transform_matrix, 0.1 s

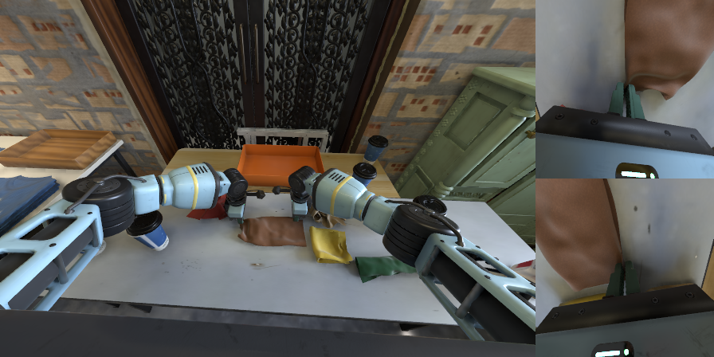R 562 -86 14, -4 0 -100, 100 1 -4, 6. L 542 132 13, -2 0 -100, -100 -1 2, 7. Base. Head 3 45. Camera 159 4 630, 71 4 -71, 5 -100 0
right matrix: -0.005 0.999 -0.038 0.562 1.000 0.005 -0.001 -0.086 0.000 -0.038 -0.999 0.014; gripper: 0.006
left matrix: 0.005 -1.000 -0.015 0.542 -1.000 -0.005 0.001 0.132 -0.001 0.015 -1.000 0.013; gripper: 0.007
base: 0.000 0.000 0.000
head: 0.054 0.786

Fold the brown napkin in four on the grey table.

right matrix: -0.005 0.999 -0.038 0.560 1.000 0.005 -0.001 -0.087 0.000 -0.038 -0.999 0.011; gripper: 0.003
left matrix: 0.005 -1.000 -0.023 0.539 -1.000 -0.005 0.001 0.132 -0.001 0.023 -1.000 0.010; gripper: 0.004
